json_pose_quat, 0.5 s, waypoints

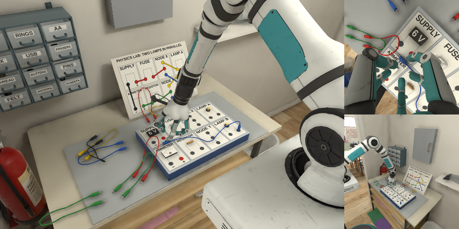R 592 33 116, 6 29 -96, -18 -94 -29, 36, tips 0 -26 132, 33 -11 147, 15 21 133, -15 21 133, -33 -11 147. Base. Camera -42 413 811, 66 -41 -63, -52 -85 1
{"arm": {"position": [0.592, 0.033, 0.116], "rotation": [0.146, -0.985, 0.092, -0.016], "gripper": 0.036, "thumb": [0.000, -0.026, 0.132], "index": [0.033, -0.011, 0.147], "middle": [0.015, 0.021, 0.133], "ring": [-0.015, 0.021, 0.133], "little": [-0.033, -0.011, 0.147]}, "base": [0.000, 0.000, 0.000]}

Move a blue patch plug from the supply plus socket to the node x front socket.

{"arm": {"position": [0.595, 0.036, 0.088], "rotation": [0.146, -0.986, 0.084, -0.014], "little": [-0.034, -0.011, 0.147]}}
